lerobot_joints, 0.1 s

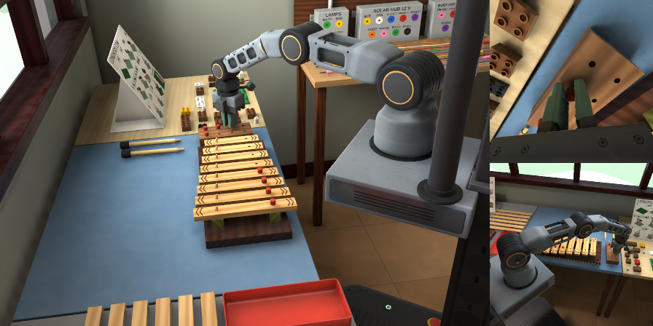R joints 15 79 41 0 60 81, 660 -164 56, -1 0 -100, -99 11 1, 12. Torso joints 573. Base. Camera -173 1102 805, 45 -73 -52, -86 -50 -5
{"j1.pos": 15.3, "j2.pos": 79.0, "j3.pos": 41.0, "j4.pos": -0.2, "j5.pos": 60.2, "j6.pos": 81.0, "grip.pos": 13, "t1.pos": 572.8, "forward.pos": 0.0, "left.pos": 0.0, "turn_left.pos": 0.0}

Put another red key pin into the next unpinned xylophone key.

{"j1.pos": 15.1, "j2.pos": 71.5, "j3.pos": 47.6, "j4.pos": -0.2, "j5.pos": 61.1, "j6.pos": 81.2, "grip.pos": 0, "t1.pos": 573.0, "forward.pos": 0.1, "left.pos": 0.0, "turn_left.pos": 0.0}
